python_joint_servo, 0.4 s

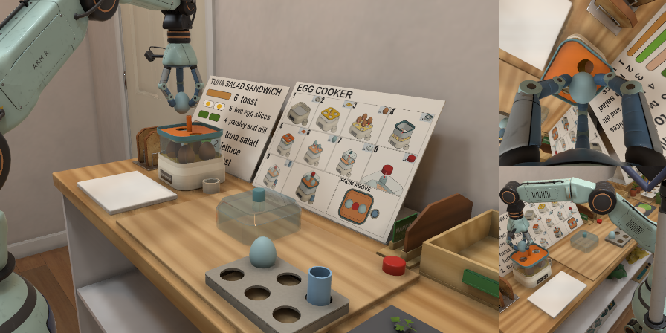R joints -33 38 51 -4 84 29, 523 331 215, 0 0 -100, 100 7 0, 39, tips 0 -28 146, 24 13 147, -24 14 146. Torso joints 280. Base. Camera -43 -716 395, 58 76 -30, 80 -60 0
arm.servo_j([-0.574, 0.670, 0.890, -0.073, 1.468, 0.503])
arm.gripper.move(0.039)
arm.move_thumb(0.000, -0.028, 0.146)
arm.move_index(0.024, 0.013, 0.147)
arm.move_middle(-0.024, 0.014, 0.146)
torso.move(0.280)
base.move(0.000, 0.000, 0.000)

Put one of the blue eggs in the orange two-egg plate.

arm.servo_j([-0.577, 0.704, 0.950, -0.074, 1.374, 0.504])
arm.gripper.move(0.025)
arm.move_thumb(0.000, -0.020, 0.143)
arm.move_index(0.013, 0.007, 0.143)
arm.move_middle(-0.012, 0.008, 0.142)
